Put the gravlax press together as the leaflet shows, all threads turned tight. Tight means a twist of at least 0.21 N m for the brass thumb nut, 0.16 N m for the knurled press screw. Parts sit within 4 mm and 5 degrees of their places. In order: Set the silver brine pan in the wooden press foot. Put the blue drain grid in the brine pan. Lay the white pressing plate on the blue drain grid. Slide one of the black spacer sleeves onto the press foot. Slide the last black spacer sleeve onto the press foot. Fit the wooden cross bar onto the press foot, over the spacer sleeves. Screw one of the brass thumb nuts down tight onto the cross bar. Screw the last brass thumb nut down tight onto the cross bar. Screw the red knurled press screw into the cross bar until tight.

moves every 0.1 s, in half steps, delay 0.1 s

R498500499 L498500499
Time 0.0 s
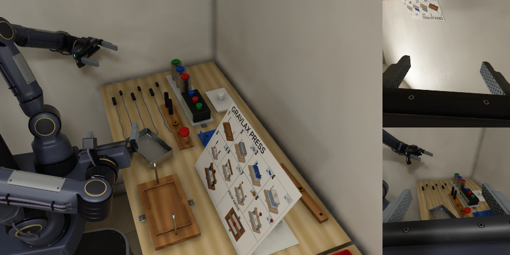C542 R441646415499507600598481503110e366624362 L409669548588507453547494588110e331624515

R498494499 L498494499
R498482499e500482500 L498482499e500482500
R500466500e502464501 L498466499e502464501
R500452500e500454500 L500452500e500454500
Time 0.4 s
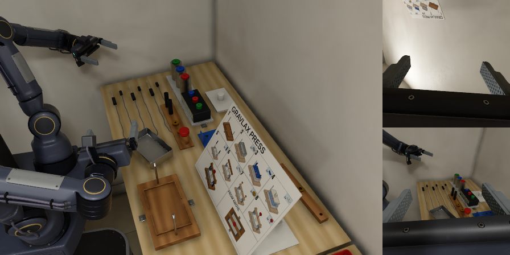C542 R441643415499507600598481503110e366624362 L409666548588507453547494588110e331623514

R498446499e498458499 L500446500e493458497
R498450499e498458499 L498448499e495458498
R499456497e500458500 L498454499e498458499
R500460500e500458500 L501458498e502458501
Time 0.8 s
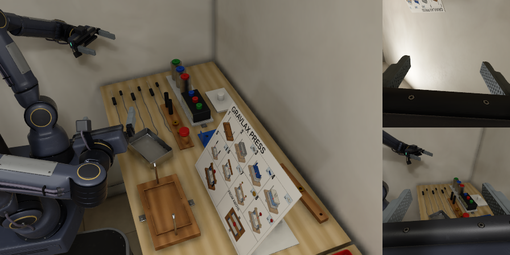C542 R441633415499507600598481503110e365614362 L409655548588507453547494588110e330614514

R500460500e500458500 L501460498e502458501
R498460499e500458500 L498462499e502458501
R498466499e502458501 L498468499e507458503
R498482499e502470501 L498482499e509470504
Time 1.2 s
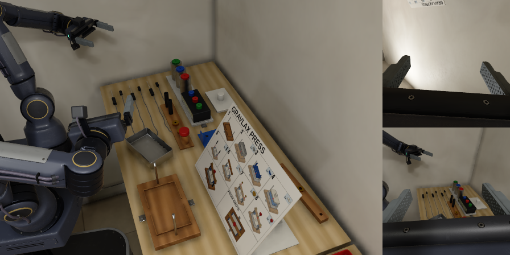C542 R441624415499507600598481503110e366605362 L409647548588507453547494588110e330604514

hold
hold
hold
hold
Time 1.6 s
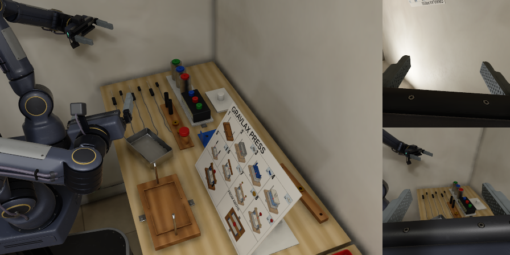C542 R441623415499507600598481503110e366601362 L409646548588507453547494588110e331601515

hold
B501500495
B504501484
B508501469
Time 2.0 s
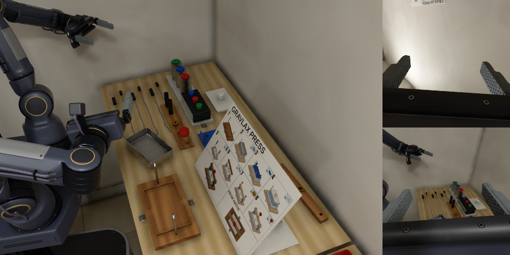C542 R441623414500507600598481502110e366601362 L411645548588507452548494587110e332601515

B511502456
B514502443
B516502435
B518502428
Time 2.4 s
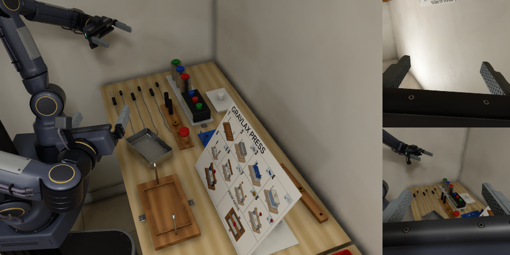C542 R441623403514507599597481488110e360601362 L430645539580507440560494580110e345601517

B518502427
B518502425
B517502429
B515502437
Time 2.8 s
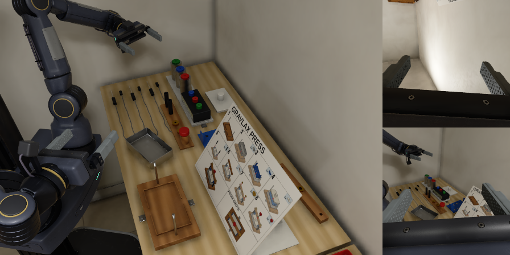C542 R439623387533507594593481469110e350601362 L454645523567507426574494567110e369601517

B513502446
B511501458
B507501473
B503500487
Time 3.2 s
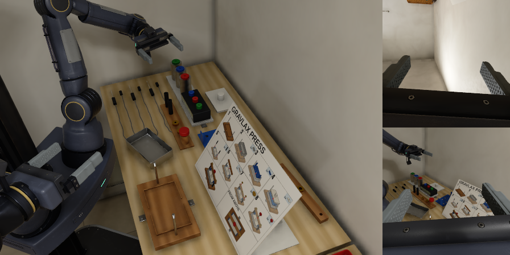C542 R434623373548507587586481453110e343601364 L473646504553507416585494553110e387601514

hold
hold
hold
hold
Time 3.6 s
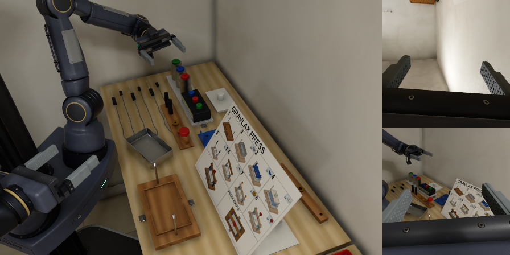C542 R433623372550507587586481452110e341601364 L473645503552507415585494552110e389601513

L496514500506500503460
L490532501515500506460
L484550502521498510460
L482566502525498511500
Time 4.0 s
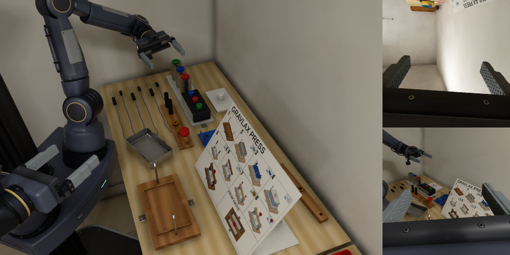C542 R433623372549507587586481452110e342601365 L473649503552513415586494551110e388601513

L478582500530498515460
L476592501532500519460
L476598503534498520460
L476602503534498520471
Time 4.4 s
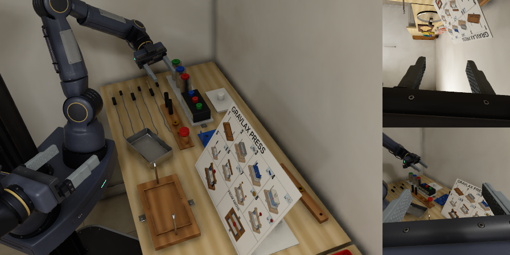C542 R433623372549507587586481452110e342601364 L468668503550538422586492551056e387600512

L474600503532496521500
L474600505531496523500
L472600505529494525500
L473598507529492527500
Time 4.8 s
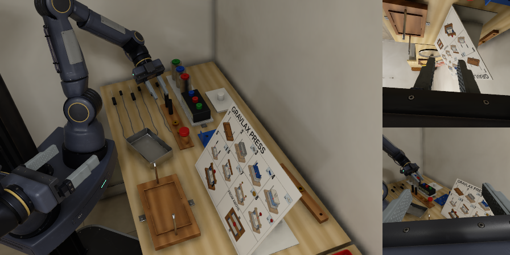C542 R433623372550507587586481452110e342601365 L463690504544562435586494551034e389600511

L469598509529490527500
L469594509529490525500
L471586507527490523500
L473576507525490521500
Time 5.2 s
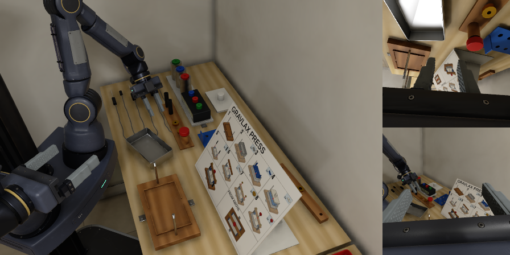C542 R433623372550507587586481452110e341601364 L456710506534581453582498557034e396599511

L477564507522490518500
L483552506518490514500
L490540503513494511500
L496528500509496507500
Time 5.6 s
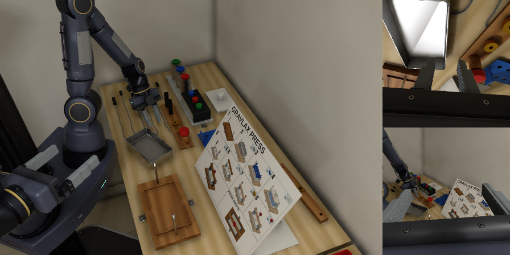C542 R433623372550507587586481452110e341601364 L452722507527590466579500562034e405600511

L498516500507496505500
L498508498
hold
hold
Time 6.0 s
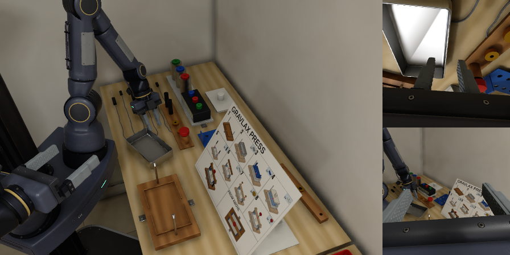C542 R433623372550507587586481452110e341601364 L452727506524593471577500564034e410600511

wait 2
L504516496
L509534491500502500500
L513546487500502500500
L513548487
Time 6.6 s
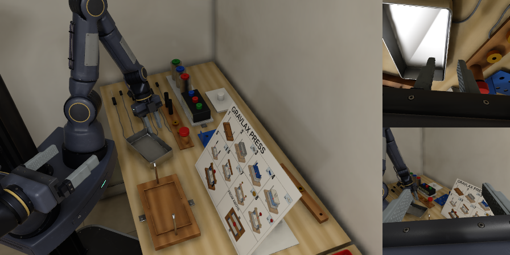C542 R433623372550507587586481452110e341601365 L453729506524593471577500564034e417602511

L509546487
L507538489
L505528491
L503518494
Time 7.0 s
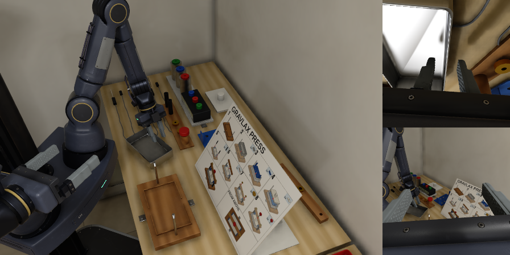C542 R433623372550507587586481452110e341601364 L455740503523593471578500563034e432609514

L502508496
hold
hold
L498498500500500500466
hold
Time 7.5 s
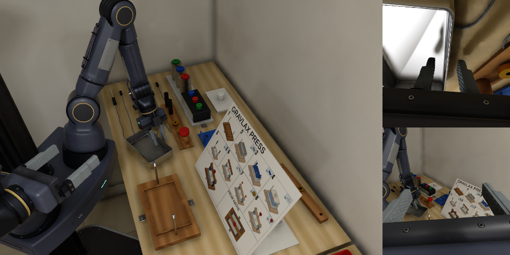C542 R433623372549507587586481452110e342601365 L456743502523593471578500563034e435611516

hold
hold
hold
hold
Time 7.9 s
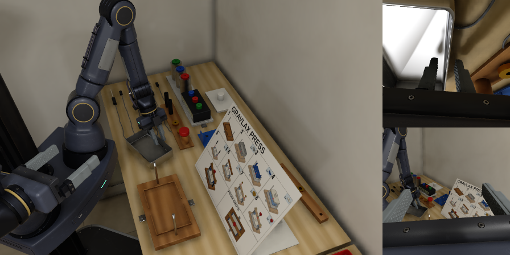C542 R433623372549507587586481452110e342601365 L456743502523593471578500563018e435611516

hold
hold
L498498500
L500488500
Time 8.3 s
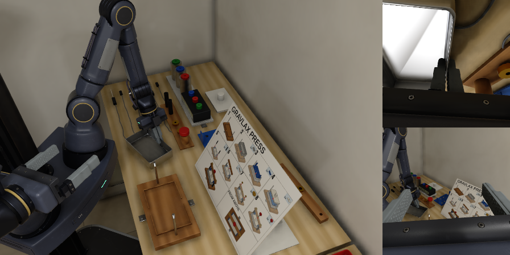C542 R433623372549507587586481452110e342601365 L456743502524593471578500563003e435611516

L500478500
L496466498
L496456500
L498456500
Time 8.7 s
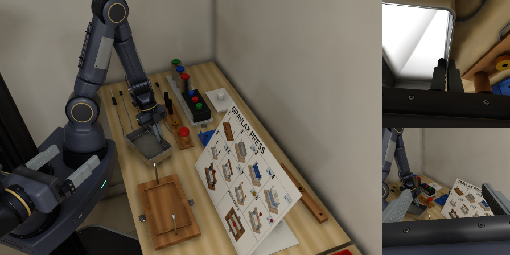C542 R433623372549507587586481452110e342601365 L456738502524593471578500563003e430607513

L498464500
L498478500
hold
hold
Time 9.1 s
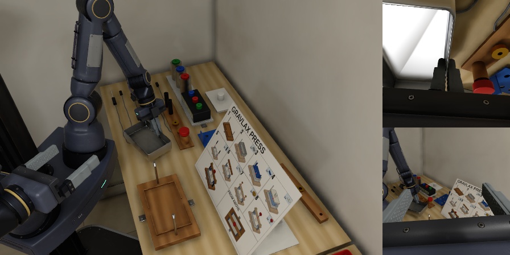C542 R433623372549507587586481452110e342601364 L456731502524593471578500563003e420603511

hold
L501478494496506498500
L506456485494514499500
L515440470492518497500
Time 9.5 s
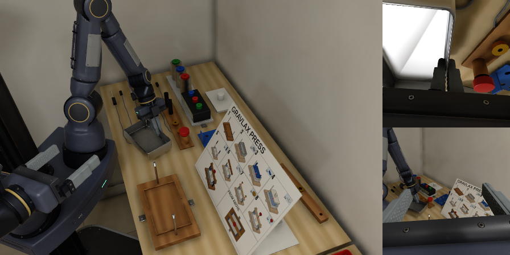C542 R433623372549507587586481452110e342601365 L456730501524592470579500562003e418602511

L525434457489520495500
L538428443489520495500
L547428436491518495500
L553428432493516495500
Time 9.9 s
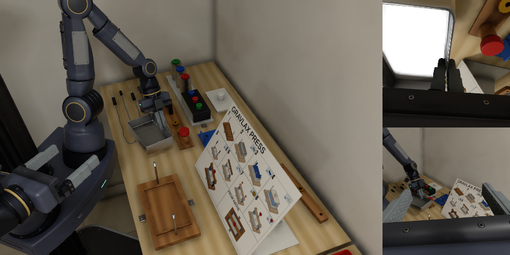C542 R433623372549507587586481452110e342601364 L462717493521590461587501550003e405600512

L557430429494514497500
L558434427494512497500
L558436425496510496500
L554440426498508498500
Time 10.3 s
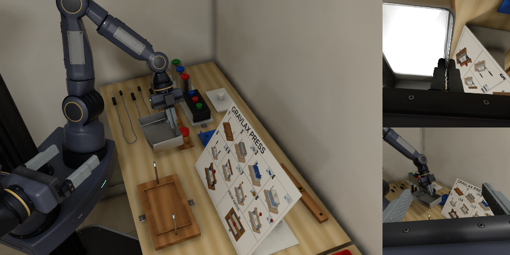C542 R433623372550507587586481452110e341601364 L474702478520587456592500540003e404600512

L552444422498506498500
L549450416498504498500
L543456413500504500500
L534470406504504502500
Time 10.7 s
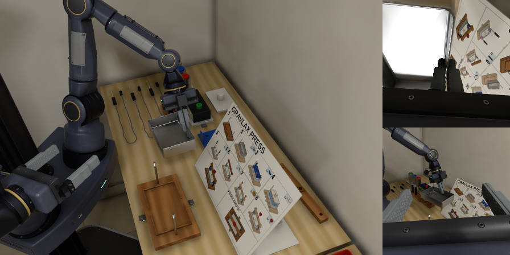C542 R433623372550507587586481452110e341601365 L487690458519587454593499535003e411600510

L521486399506504501500
L500518405506502503500
L480544414506500503500
L468570431506500503500
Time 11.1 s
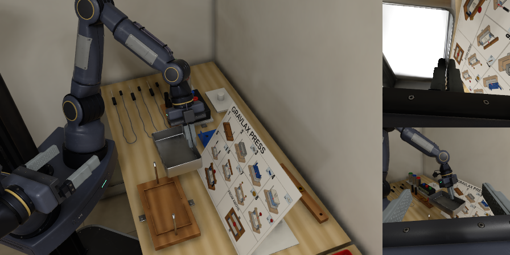C542 R433623372550507587586481452110e341601365 L490690438516590458594499534003e422601501

L462586450506502503500
L462594468505502506500
L466596480
L470594487502500504500
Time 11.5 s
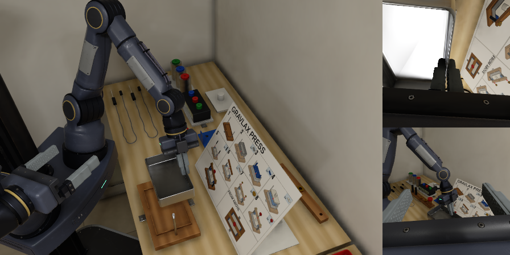C542 R433623372550507587586481452110e341601365 L483709427514592462595499533003e431602490

L479582494
L486570498502502504500
L490556501
L492540503
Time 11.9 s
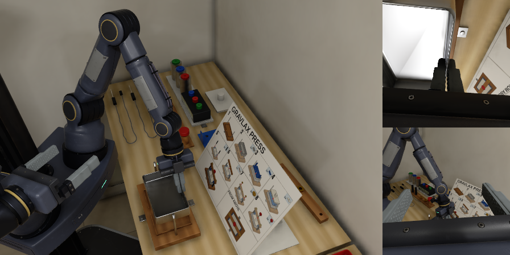C542 R433623372550507587586481452110e341601365 L480726425512593464595500532003e442608482

L494526503
L498514502
L498508502
hold
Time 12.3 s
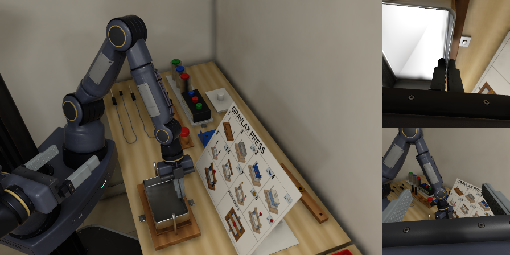C542 R433623372550507587586481452110e341601365 L479732425512593464595500532003e447611479

L498498500
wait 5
L496496502
hold
hold
hold
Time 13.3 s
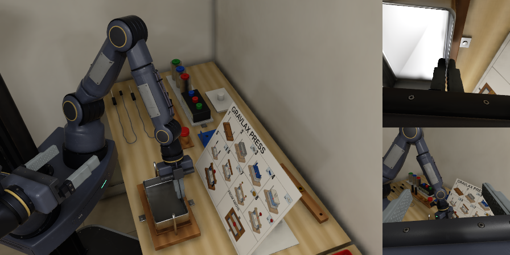C542 R433623372549507587586481452110e341601365 L479733425512593464595500532003e447612479

L498498502502500500500
L498502502506500497500
L498506502506500497500
L498506502504500498500
L498504502502500498500
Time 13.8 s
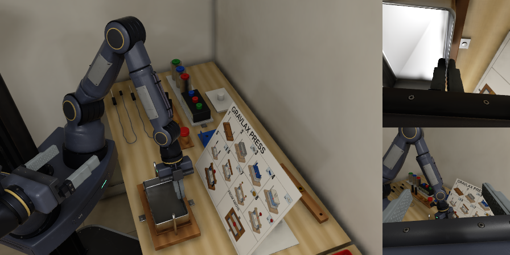C542 R433623372549507587586481452110e341601365 L479733425514593467595498532003e446611476

L498504502
hold
L498500498
hold
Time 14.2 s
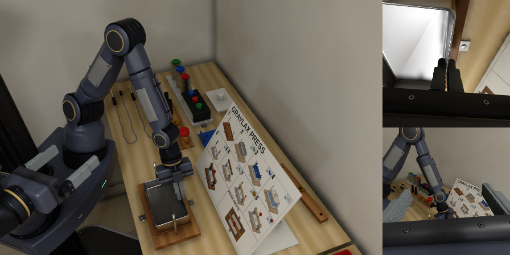C542 R433623372549507587586481452110e341601365 L479735425515594468595496532003e446612474

L496498498
L496498498
L496502500498500502500
L498504500496500504500
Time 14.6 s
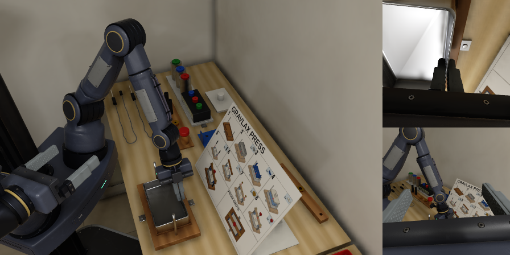C542 R433623372549507587586481452110e341601365 L479735425515594468595496532003e446612473

L498506502494500505500
L498506504494500505500
L498506504
hold
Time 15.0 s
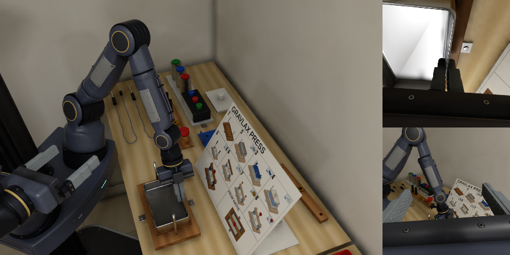C542 R433623372549507587586481452110e341601365 L479737425512593465595499532003e450614476

hold
hold
L498502502502500500517
hold
hold
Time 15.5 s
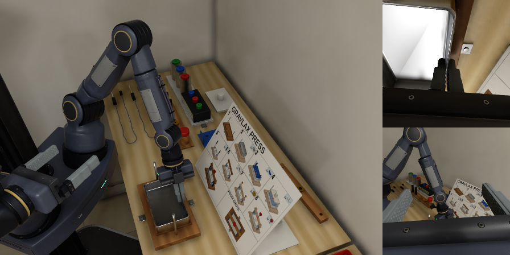C542 R433623372549507587586481452110e341601365 L479737425512593465595500532003e450614477

hold
hold
hold
L496488504
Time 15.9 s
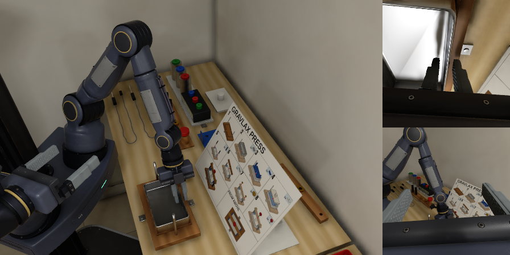C542 R433623372549507587586481452110e341601365 L479738425512593465595500532020e450614476

L495472511
L494454521502504498500
L494440533506512497500
L498442553511526495536
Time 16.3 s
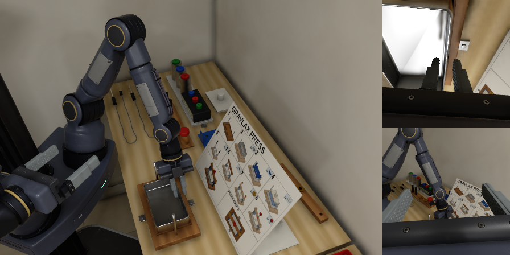C542 R433623372549507587586481452110e341601365 L478731428512593466595498530020e446611479

L509456578517544490500
L518472593521554488500e479490561
L523482602523558487500
L524486606523560487500
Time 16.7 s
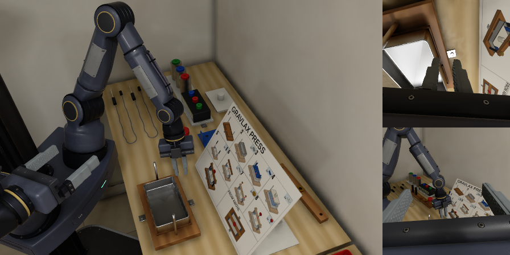C542 R433623372549507587586481452110e341601365 L481722444510596475599489497026e438606490

L522488604523560487500
L524488604523560487500
L521490602523558487500
L522490604523558487500
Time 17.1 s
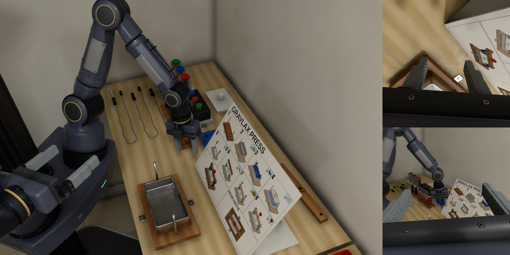C542 R433623372549507587586481452110e341601365 L486720467510599487587485453056e434605500

L521488600523556487500
L523488594521554490500
L522490586521550492500
L518494574519542494500
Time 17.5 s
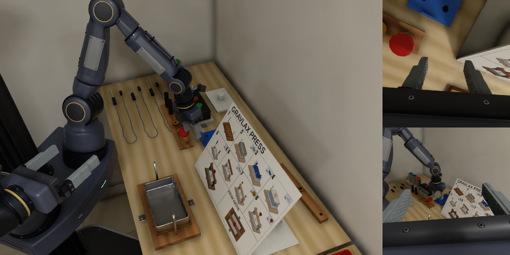C542 R433623372549507587586481452110e342601365 L491718488515599497560489420056e429604506

L517498561517536494500
L515504545516528496500
L509510527512520497500
L506510515508514499500
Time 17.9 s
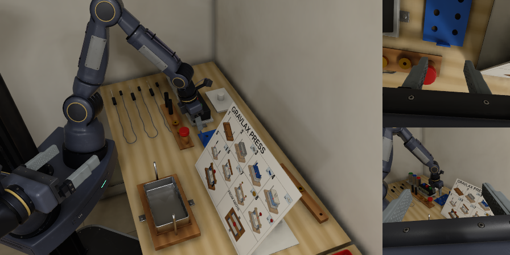C542 R433623372549507587586481452110e342601364 L495718499519598505538498408056e429605507

L501506508504508500500
L500502504
L498500502
hold
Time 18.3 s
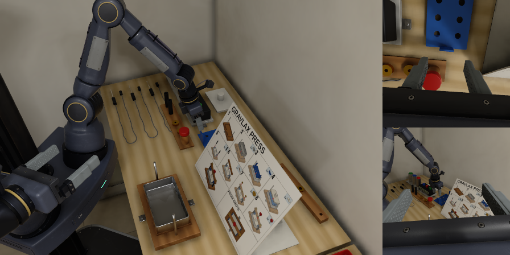C542 R433623372549507587586481452110e342601364 L495720501519598507533500406056e431606507

hold
L502518500
L506536501
L508550503
L509552505502502498500
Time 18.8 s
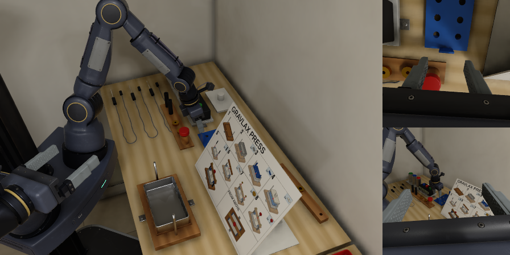C542 R433623372550507587586481452110e341601364 L496723501519598507533500406056e434607507

L506546503
L506538501500500500500
L504528504
L502520504
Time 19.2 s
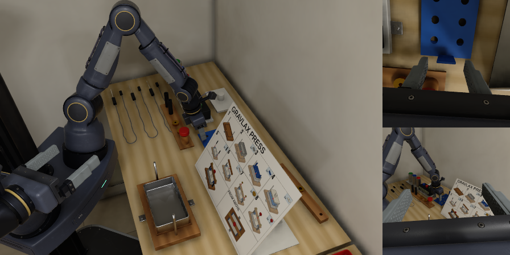C542 R433623372550507587586481452110e341601365 L498733501520598507533500405056e443612505

L500510502
hold
hold
L498500500500500500460
L498500500500500500460
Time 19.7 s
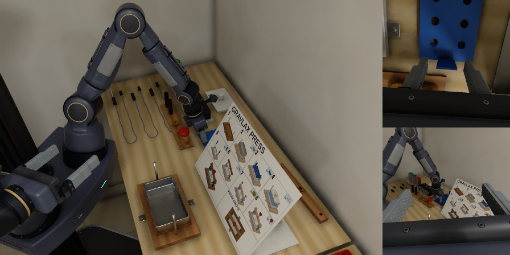C542 R433623372549507587586481452110e341601365 L499737502519598507533500406056e446613505

L498498500500500498460
hold
L498498500500500500500
L498500500500500500460
L498500500500500500470
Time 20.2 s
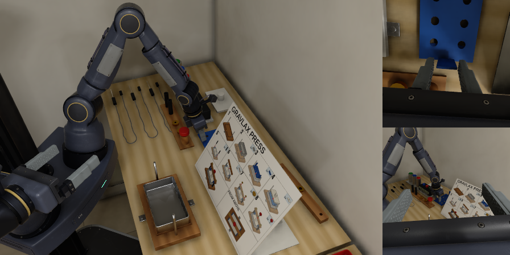C542 R433623372549507587586481452110e341601365 L499737502520598507533500406030e445613505

hold
L498494500
L498484500
L500470500
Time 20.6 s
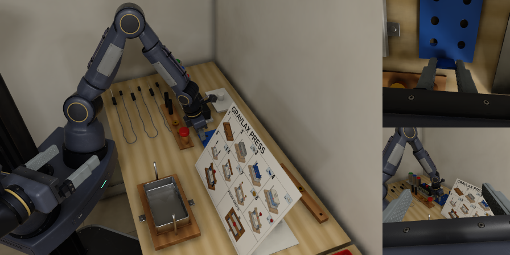C542 R433623372549507587586481452110e341601365 L499736502520598507533500406029e445613505

L500458500
L498456500
L498460500
L500470500
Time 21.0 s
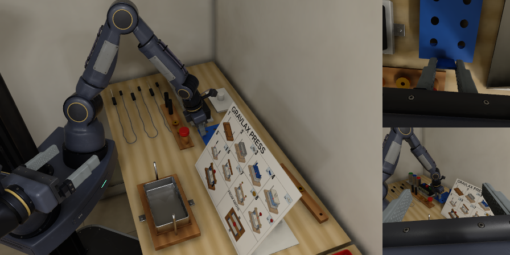C542 R433623372549507587586481452110e341601365 L499729502520598507533500406029e440610506

hold
hold
L498498500
hold
